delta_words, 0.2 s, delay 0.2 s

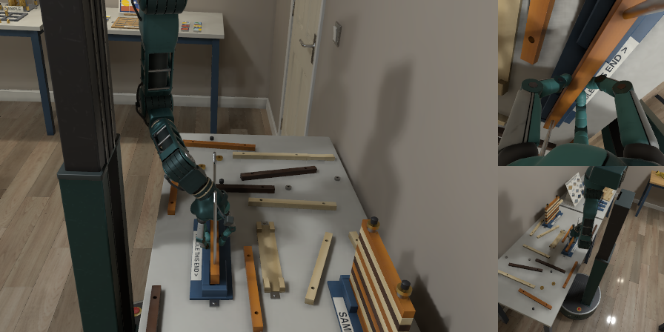R -51 813 999, 5 100 -2, -100 5 -7, 20, tips 0 -25 152, 13 8 149, -13 8 149. Base. Camera 864, 3 50 87, 100 -6 0

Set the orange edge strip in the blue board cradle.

R right 1 down 10 near 1 tipaway 1 close 15t500526486i496485494m503485495 B500500500
